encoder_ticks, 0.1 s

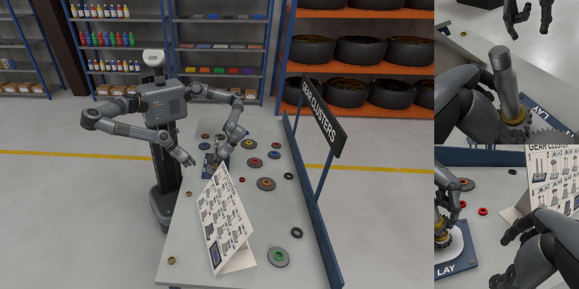R joints 85 73 -100 133 44 -35 97, 490 -26 1003, -16 38 -91, 97 25 -6, 30, tips 17 15 124, 26 78 125, 6 44 75, -13 40 66. L joints 41 68 -45 109 108 -61 -11, 497 150 956, -39 -20 -90, -55 83 5, 28, tips 17 -15 124, 26 -74 125, 6 -45 64, -14 -43 56. Torso joints 692. Base. Camera 1484 -409 1881, -71 40 -58, 50 87 0
3010,2880,907,3563,2553,1649,3149,30,17,15,124,26,78,125,6,44,75,-13,40,66,2509,2827,1538,3288,3277,1353,1920,28,17,-15,124,26,-74,125,6,-45,64,-14,-43,56,692,0,0,2048

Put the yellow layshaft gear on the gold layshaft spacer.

3010,2881,907,3563,2553,1649,3149,30,17,15,124,27,78,125,6,44,75,-13,40,67,2496,2809,1525,3272,3258,1368,1905,13,21,-36,120,24,-55,121,6,-45,64,-13,-43,56,692,0,0,2048
